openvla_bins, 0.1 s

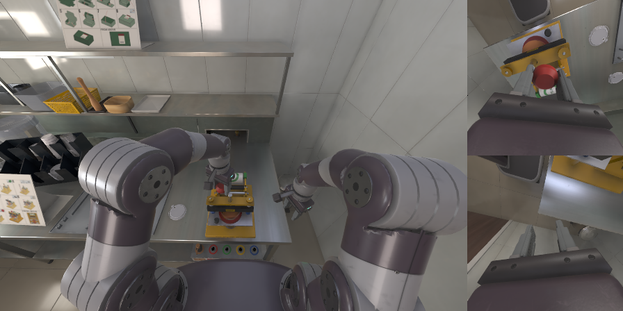R 228 221 618, 0 73 69, -41 -63 66, 43. L -48 131 625, -1 72 70, -86 -36 36, 46. Base. Camera 880, 0 -72 -69

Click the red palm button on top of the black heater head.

128 128 128 128 128 128 116 133 129 128 128 128 128 98 128 128 128
